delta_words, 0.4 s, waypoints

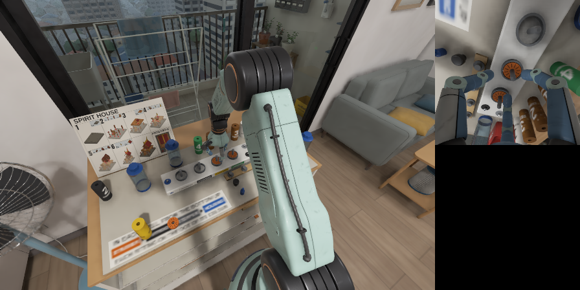R 4 633 567, 0 100 1, -32 -1 95, 54, tips 0 -35 146, 30 18 146, -30 18 146. Base. Camera 749, 0 71 70, 100 0 0

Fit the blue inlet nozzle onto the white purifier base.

R right 90 down 9 near 119 tipaway 0 open 1t500500501i501500500m499500500
